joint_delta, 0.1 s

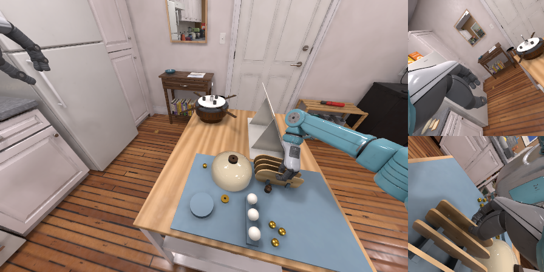R joints 86 40 -84 61 108 -107 -148, 500 -304 82, 7 15 -99, -98 22 -4, 0, tips 17 40 123, 22 55 124, 5 55 123. L joints 130 75 -77 109 78 -82 36, 508 387 463, 34 1 -94, -94 -5 -34, 33, tips 15 -23 124, 21 -71 125, 4 -71 125. Torso joints 258. Base. Head 0 39. Camera 174 0 544, 78 0 -63, 0 -100 0

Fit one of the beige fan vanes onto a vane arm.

R522510515520510473525500t502517493i498492496m500493496 L500500500500500500500499t500501500i500500500m500500500 E500500
